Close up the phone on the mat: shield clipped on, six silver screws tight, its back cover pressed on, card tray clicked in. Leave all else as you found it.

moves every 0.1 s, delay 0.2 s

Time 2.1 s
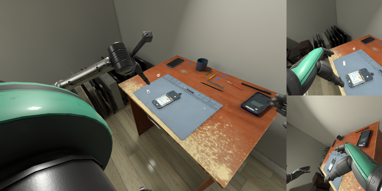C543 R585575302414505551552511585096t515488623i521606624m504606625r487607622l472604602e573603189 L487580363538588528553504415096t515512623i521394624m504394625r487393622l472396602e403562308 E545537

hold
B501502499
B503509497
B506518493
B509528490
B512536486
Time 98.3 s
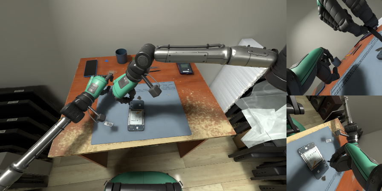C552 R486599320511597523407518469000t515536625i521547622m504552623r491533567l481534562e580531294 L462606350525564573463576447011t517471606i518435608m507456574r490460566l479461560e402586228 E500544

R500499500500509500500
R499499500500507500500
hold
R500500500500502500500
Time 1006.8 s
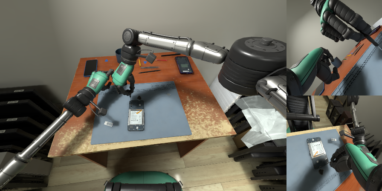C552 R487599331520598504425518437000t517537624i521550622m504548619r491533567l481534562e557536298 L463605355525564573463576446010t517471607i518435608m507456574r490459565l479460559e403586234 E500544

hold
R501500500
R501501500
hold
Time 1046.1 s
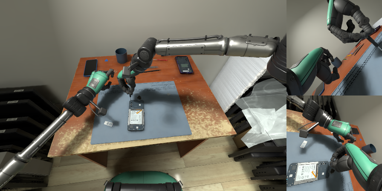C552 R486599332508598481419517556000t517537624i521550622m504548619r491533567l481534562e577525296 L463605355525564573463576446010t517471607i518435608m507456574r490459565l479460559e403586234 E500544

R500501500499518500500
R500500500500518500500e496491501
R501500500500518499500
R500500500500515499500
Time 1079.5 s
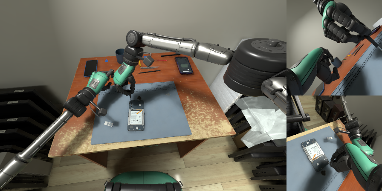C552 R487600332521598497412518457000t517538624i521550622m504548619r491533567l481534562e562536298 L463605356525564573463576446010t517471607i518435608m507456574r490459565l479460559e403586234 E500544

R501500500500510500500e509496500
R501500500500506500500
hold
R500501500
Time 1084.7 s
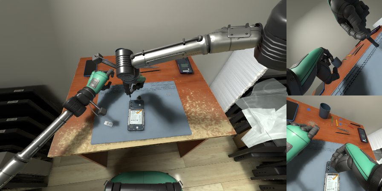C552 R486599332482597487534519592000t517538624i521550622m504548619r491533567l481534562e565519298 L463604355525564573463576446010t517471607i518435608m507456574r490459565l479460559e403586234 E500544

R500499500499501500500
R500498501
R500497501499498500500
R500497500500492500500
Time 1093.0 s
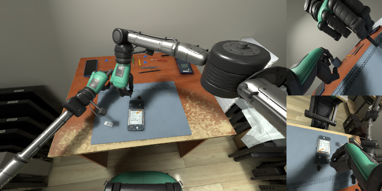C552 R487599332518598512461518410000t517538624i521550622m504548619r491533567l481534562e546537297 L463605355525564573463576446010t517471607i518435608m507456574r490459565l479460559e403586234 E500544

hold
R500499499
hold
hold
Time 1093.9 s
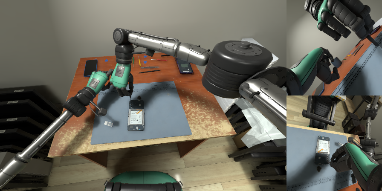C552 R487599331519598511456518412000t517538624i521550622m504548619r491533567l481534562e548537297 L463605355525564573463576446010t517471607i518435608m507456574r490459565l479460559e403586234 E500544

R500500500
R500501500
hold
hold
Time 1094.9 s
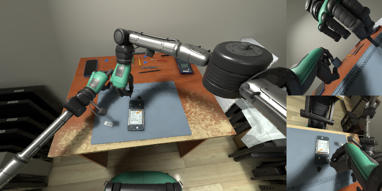C552 R487600331519598511454518413000t517538624i521550622m504548619r491533567l481534562e548538297 L463605355525564573463576446010t517471607i518435608m507456574r490459565l479460559e403586234 E500544

R500501500500512500500
R499501500500514500500
R499501500500515500500
R499501501500516500500
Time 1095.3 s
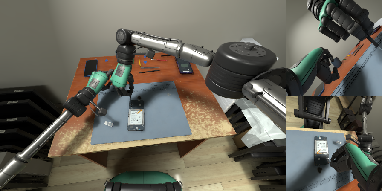C552 R487600331520598508443519420000t517538624i521550622m504548619r491533567l481534562e551538297 L463605355525564573463576446010t517471607i518435608m507456574r490459565l479460559e403586234 E500544

R500501501500516500500
R500501501500516500500e513498501
R500501500500516500500
R500501500500516500500
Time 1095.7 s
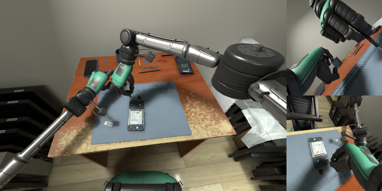C552 R487600331522597503425519437000t517538624i521550622m504548619r491533567l481534562e556538298 L463605355525564573463576446010t517471607i518435608m507456574r490459565l479460559e403586234 E500544

R500501501500516500500
R500501501500516500500
R499501501500516501500
R499501500500515501500
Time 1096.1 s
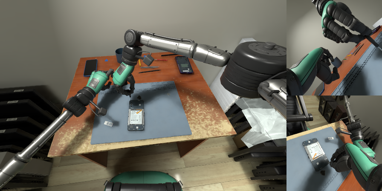C552 R487599331522597499414519452000t517538624i521550622m504548619r491533567l481534562e561538298 L463604355525564573463576446010t517471607i518435608m507456574r490459565l479460559e403586234 E500544

R500501501500513500500
R500501501499511500500
hold
R500501500500503500500
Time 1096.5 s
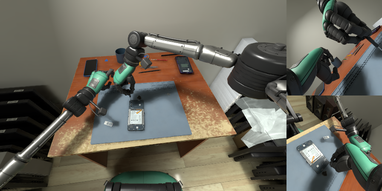C552 R486599331521598495407519468000t517538624i521550622m504548619r491533567l481534562e564538297 L463604355525564573463576446010t517471607i518435608m507456574r490459565l479460559e403586234 E500544

hold
hold
R501501500500503500500
R501501500500507500500
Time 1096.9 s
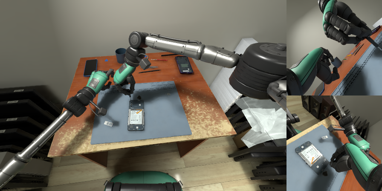C552 R486599331521598494406519471000t517538624i521550622m504548619r491533567l481534562e565538297 L463604355525564573463576446010t517471607i518435608m507456574r490459565l479460559e403586234 E500544

R501501500500511500500e508496499
R500501501500514500500
R500501501500515500500
R500501500500515500500
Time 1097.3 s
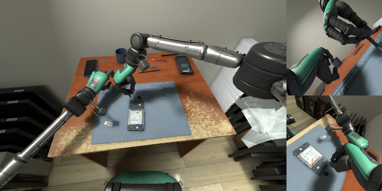C552 R486600331520598491403519483000t517538624i521550622m504548619r491533567l481534562e568537297 L463604355525564573463576446010t517471607i518435608m507456574r490459565l479460559e403585234 E500544

R500501501500515500500
R500501501500515500500
R500501501500513500500
R501501500500510500500
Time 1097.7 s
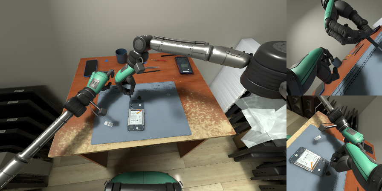C552 R486600332518598487402519504000t517538624i521550622m504547619r491533567l481534562e571537296 L463605356525564573463576446010t517471607i518435608m507456574r490459565l479460559e403586234 E500544

hold
R500501500500502500500
hold
hold
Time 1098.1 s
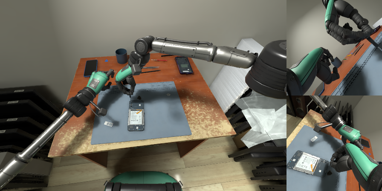C552 R486600332517598486403519513000t517538624i521550622m504548619r491533567l481534562e573536296 L463605356525564573463576446010t517471607i518435608m507456574r490459565l479460559e403586234 E500544

hold
R500501500500503500500
R501501500500507500500e504495500
R501501500500511500500
R501501501500514500500
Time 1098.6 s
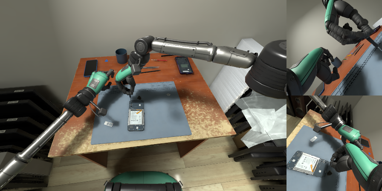C552 R486600332516598485403519517000t517538624i521550622m504547619r491533567l481534562e573536296 L463605356525564573463576446010t517471607i518435608m507456574r490459565l479460559e403586234 E500544

R500501501500515500500
R500501501500515500500
R501501500500515500500
R501501500500515500500
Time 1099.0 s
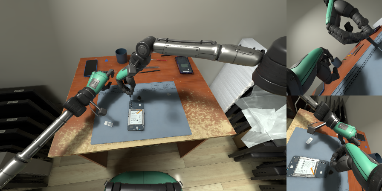C552 R486600332513598482408519533000t517538624i521550622m504548619r491533567l481534562e576533296 L463605355525564573463576446010t517471607i518435608m507456574r490459565l479460559e403586234 E500544

R501501500500513500500
R500501500500510500500
Re499495501
hold
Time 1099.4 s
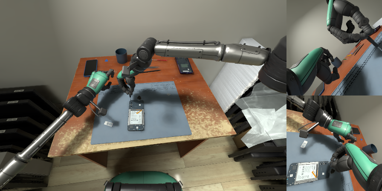C552 R486600332509598480416518551000t517538624i521550622m504548619r491533567l481534562e577532295 L463605356525564573463576446010t517471607i518435608m507456574r490459565l479460559e403586234 E500544

hold
hold
hold
R500501500499504500500
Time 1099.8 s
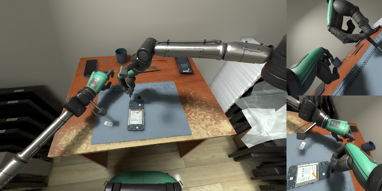C552 R486600332509598480417518553000t517538624i521550622m504548619r491533567l481534562e577531295 L463605355525564573463576446010t517471607i518435608m507456574r490459565l479460559e403586234 E500544

R500501500499508500500
R500501500500511499500
R501501500500513499500
R501501500500514500500
R501501500500515500500
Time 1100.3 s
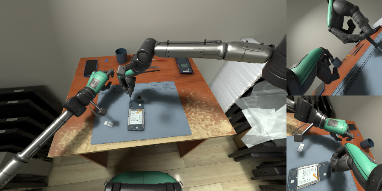C552 R486600332507597478425519563000t517538624i521550622m504548619r491533567l481534562e577529295 L463605355525564573463576446010t517471607i518435608m507456574r490459565l479460559e403586234 E500544

R501501501500515500500
R501501500500515500500
R501501500500513500500
R500501500500510499500
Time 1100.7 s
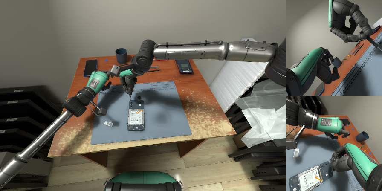C552 R486600332502597477439519577000t517538624i521550622m504548619r491533567l481534562e578528295 L463605355525564573463576446010t517471607i518435608m507456574r490459565l479460559e403586234 E500544

R500501500500506499500e497496501
R500501500
hold
hold
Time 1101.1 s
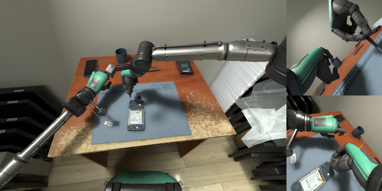C552 R486600332500597477447519583000t517538624i521550622m504548619r491533567l481534562e577527296 L463605355525564573463576446010t517471607i518435608m507456574r490459565l479460559e403586234 E500544

hold
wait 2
R500501500500503500500
R500501500500507500500
R500501500500511500500
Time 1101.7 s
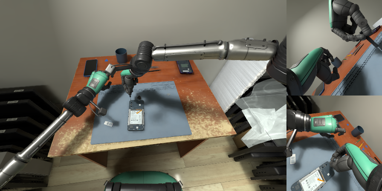C552 R486600332500597477448519584000t517538624i521550622m504548619r491533567l481534562e577527296 L463605355525564573463576446010t517471607i518435608m507456574r490459565l479460559e403586234 E500544

R501501500500514500500
R501501500500515500500
R501501500500515500500
R500501500500515499500
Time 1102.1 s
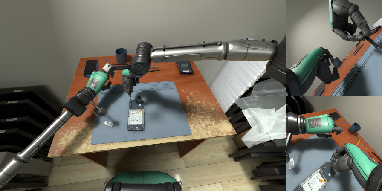C552 R486600332495597478464519591000t516537624i521550622m504548619r491533567l481534562e577527296 L463605355525564573463576446010t517471607i518435608m507456574r490459565l479460559e403586234 E500544

R500501500499515499500e495497501
R501501500500513500500
R501501500500510500500
hold
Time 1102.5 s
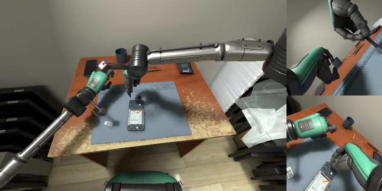C552 R486600333491597479482519597000t516537624i521550622m504548619r491533567l481534562e575526296 L463604355525564573463576446010t517471607i518435608m507456574r490459565l479460559e403585234 E500544

hold
R500501500500501500500
hold
hold
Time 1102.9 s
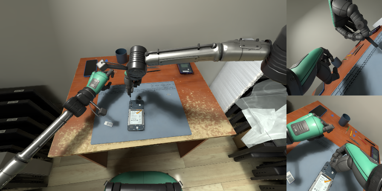C552 R486600333491597479487519597000t516537624i521550622m504548619r491533567l481534562e574527296 L463605356525564573463576446010t517471607i518435608m507456574r490459565l479460559e403586234 E500544

hold
R500499498501500500500
R500498498502501501500
R500497498502498501500
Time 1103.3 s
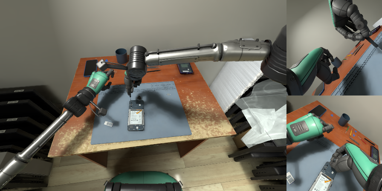C552 R486600333490597480488519597000t516537624i521550622m504548619r491533567l481534562e574527296 L463605356525564573463576446010t517471607i518435608m507456574r490459565l479460559e403586234 E500544

R500497499501492500500
R499498500500481500500
R499499500500471500500e508498498
R499500499500461500500
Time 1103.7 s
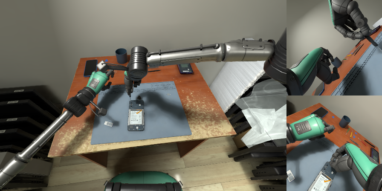C552 R486599332492598480476517596000t516538624i521550622m504548619r491533567l481534562e576526296 L463605355525564573463576446010t517471607i518435608m507456574r490459565l479460559e403586234 E500544

R499499499501455501500
R499499499500451501500
R500500499500450501500
R499499499500449501500
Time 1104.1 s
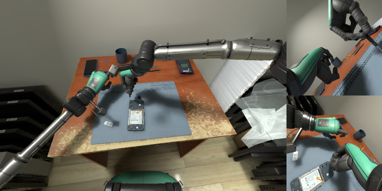C553 R486599331504598479427517566000t516538624i521550622m504548619r491533567l481534562e579528295 L463604355525564573463576446010t517471607i518435608m507456574r490459565l479460559e403586233 E500544

R499500498501448501500e481517504
R499500498501446501500
R500500498501444501500
R501500498500443500500e459508504
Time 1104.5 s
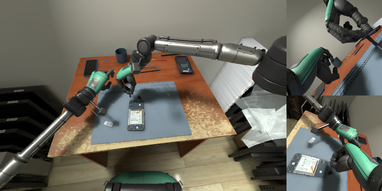C552 R486599331516598487401517502000t516538624i521550622m504548619r491533567l481534562e572535296 L463604355525564573463576446010t517471607i518435608m507456574r490459565l479460559e403585233 E500544

R501500498501442500500
R500499498501442501500
R501500498501443501500
R502500499501446500500e456494497
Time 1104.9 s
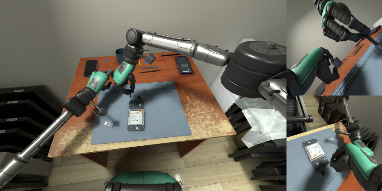C552 R487599331519598504436515425000t516538624i521550622m504548619r491533567l481534562e555538298 L463605355525564573463576446010t517471607i518435608m507456574r490459565l479460559e403586234 E500544

R502500499501454499500
R502499500501467499500
hold
R501501501500499499500
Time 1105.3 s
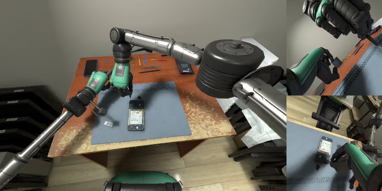C552 R487599332514598514486516402000t516538624i521550622m504548619r491533567l481534562e541536296 L463605355525564573463576446010t517471607i518435608m507456574r490459565l479460559e403586234 E500544

R500501501500506499500
R500501500500506500500
R500500500
hold
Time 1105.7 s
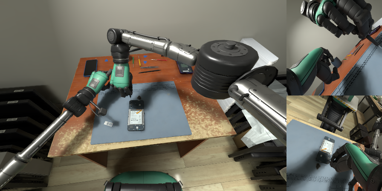C552 R487599332515598513481516403000t516538624i521550622m504548619r491533567l481534562e541537296 L463605355525564573463576446010t517471607i518435608m507456574r490459565l479460559e403586234 E500544

hold
R500500500502502501500
R500500500503504503500
hold
R501500500
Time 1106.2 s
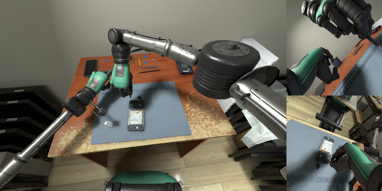C552 R487599332514598514479517404000t516538624i521550622m504548619r491533567l481534562e544537297 L463605355525564573463576446010t517471607i518435608m507456574r490459565l479460559e403586234 E500544

hold
hold
hold
hold
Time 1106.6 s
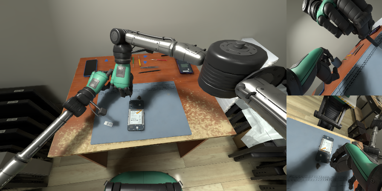C552 R487599332513598515477518404000t516538624i521550622m504548619r491533567l481534562e545537297 L463605355525564573463576446010t517471607i518435608m507456574r490459565l479460559e403586234 E500544

hold
R500500500
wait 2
R500500500
R500501500
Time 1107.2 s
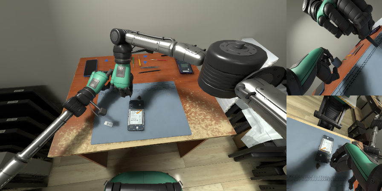C552 R487599332513598515477518404000t516538624i521550622m504548619r491533567l481534562e545537297 L463605355525564573463576446010t517471607i518435608m507456574r490459565l479460559e403586234 E500544

hold
hold
hold
hold
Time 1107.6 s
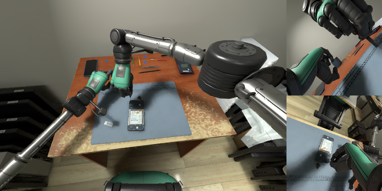C552 R487599332513598515477518404000t516538624i521550622m504548619r491533567l481534562e545537297 L463605355525564573463576446010t517471607i518435608m507456574r490459565l479460559e403586234 E500544

R500501499
hold
hold
R501501500500504500500
R500501500500508500500
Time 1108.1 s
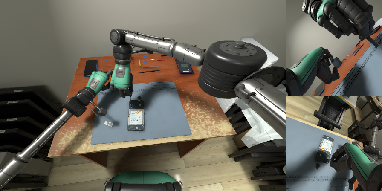C552 R487600332513598515477518404000t516538624i521550622m504548619r491533567l481534562e545537297 L463605355525564573463576446010t517471607i518435608m507456574r490459565l479460559e403586234 E500544

R500501500500511500500
R500501500500514500500
R500501500500515500500e511499501
R500501500499516500500
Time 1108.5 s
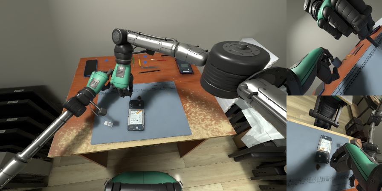C552 R487600332515598514464518409000t516537624i521550622m504548619r491533567l481534562e548538297 L463605355525564573463576446010t517471607i518435608m507456574r490459565l479460559e403586234 E500544

R500501500499516500500
R500501500500515500500
R500501500500513500500
R500501500500511500500
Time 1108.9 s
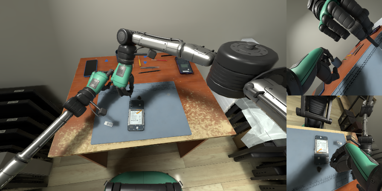C552 R487600332517598510445518418000t516537624i521550622m504549619r491533567l481534562e552538298 L463605356525564573463576446010t517471607i518435608m507456574r490459565l479460559e403586234 E500544

hold
hold
hold
R500501500500504500500
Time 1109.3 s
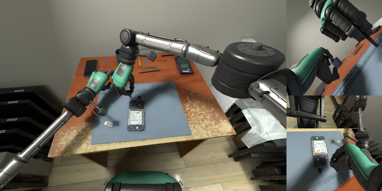C552 R487600332518598508438518424000t516537624i521550622m504549619r491533567l481534562e554538298 L463605356525564573463576446010t517471607i518435608m507456574r490459565l479460559e403586234 E500544

R500501500500507500500
R501501500500511500500
R501501500499513500500e511498500
R500501500499514500500
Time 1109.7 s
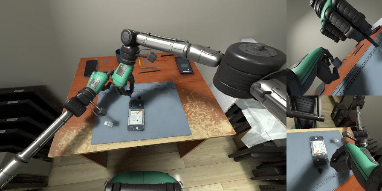C552 R487600332519598507431518429000t516537624i521550622m504549619r491533567l481534562e556538298 L463605356525564573463576446010t517471607i518435608m507456574r490459565l479460559e403586234 E500544

R500501500500513500500
R500501500500512500500
R500501500500510500500
hold
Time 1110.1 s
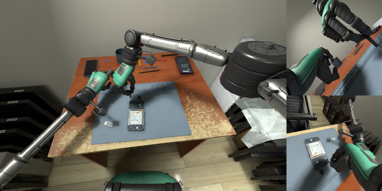C552 R487600332520598503420518443000t516537624i521550622m504549619r491533567l481534562e560538298 L463605356525564573463576446010t517471607i518435608m507456574r490459565l479460559e403586234 E500544

R500501500500502500500
hold
hold
R501501500500503500500
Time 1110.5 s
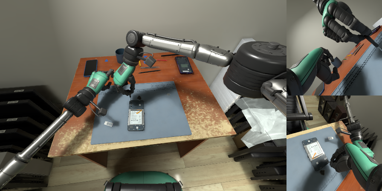C552 R487600332520598502417518447000t516537624i521550622m504549619r491533567l481534562e561538298 L463605356525564573463576446010t517471607i518435608m507456574r490459565l479460559e403586234 E500544

R501501500500507500500
R501501500500511500500
R500501500500513500500
R500501500499514500500
